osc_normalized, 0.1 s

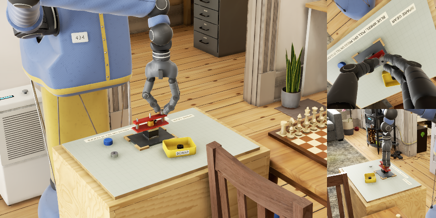R 695 46 122, 1 -1 -100, 53 85 0, 10, tips 0 -17 176, 15 15 178, -15 15 178. Camera 2249 -754 894, -81 42 -41, 47 88 -1

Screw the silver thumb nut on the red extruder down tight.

[-0.002, 0.005, 0.000, -0.002, 0.008, -0.281, 1.00, 0.000, -0.018, 0.006, 0.000, 0.006, 0.000, 0.000, 0.019, 0.006]
